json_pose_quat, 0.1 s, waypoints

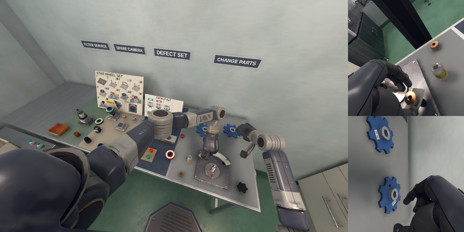R 602 -245 992, 42 -38 -83, 67 75 0, 24, tips 15 20 124, 16 73 126, 6 44 74, -10 40 66, -21 39 59. L 447 -44 958, -2 0 -100, 100 9 -2, 35, tips 15 -22 125, 24 -72 125, 7 -72 125, -10 -40 66, -22 -39 59. Base. Camera 111 23 1575, 65 21 -73, 31 -95 0
{"right": {"position": [0.602, -0.245, 0.992], "rotation": [0.276, 0.341, 0.892, -0.105], "gripper": 0.024, "thumb": [0.015, 0.020, 0.124], "index": [0.016, 0.073, 0.126], "middle": [0.006, 0.044, 0.074], "ring": [-0.010, 0.040, 0.066], "little": [-0.021, 0.039, 0.059]}, "left": {"position": [0.447, -0.044, 0.958], "rotation": [0.009, -0.676, -0.737, 0.006], "gripper": 0.035, "thumb": [0.015, -0.022, 0.125], "index": [0.024, -0.072, 0.125], "middle": [0.007, -0.072, 0.125], "ring": [-0.010, -0.040, 0.066], "little": [-0.022, -0.039, 0.059]}, "base": [0.000, 0.000, 0.000]}

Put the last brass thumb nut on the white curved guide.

{"right": {"rotation": [0.277, 0.341, 0.892, -0.105], "thumb": [0.015, 0.019, 0.124], "index": [0.015, 0.073, 0.126]}, "left": {"position": [0.447, -0.043, 0.960], "rotation": [0.005, -0.672, -0.740, 0.006], "ring": [-0.010, -0.039, 0.065], "little": [-0.021, -0.039, 0.060]}}
